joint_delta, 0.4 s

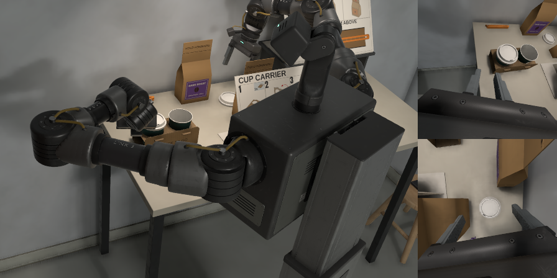R joints 108 42 -133 60 -59 43 -148, 619 -453 144, 4 31 -95, 99 -14 0, 105. L joints 88 37 -87 128 -62 -36 -45, 534 103 178, 57 -42 -71, -59 -81 0, 30. Torso joints 690. Base. Camera -492 1005 1191, 50 -62 -60, -71 -70 12

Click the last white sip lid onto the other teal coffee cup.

R414497495438565504484500 L500501500501500500499500
